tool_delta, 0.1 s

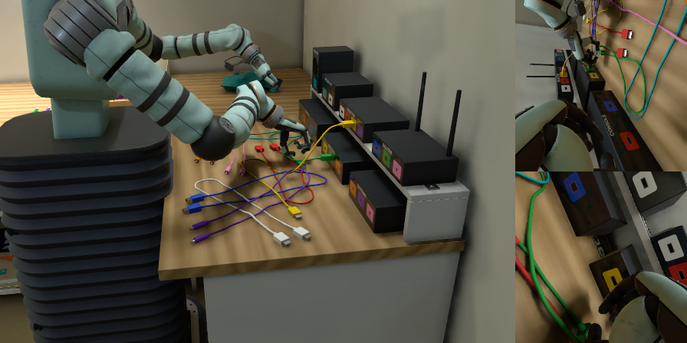R 100 507 1169, 19 95 -24, 94 -11 33, 7, tips 15 25 90, 15 54 92, 6 37 62. L 50 411 1492, 58 79 19, -31 1 95, 7, tips 14 -25 90, 15 -54 91, 5 -36 63. Base. Camera 531, -1 43 90, 100 2 0

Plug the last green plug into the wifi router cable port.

R504499516500501499500t500500500i500500500m500500500 L500500500500500500501i500500500m500500500 B500500500
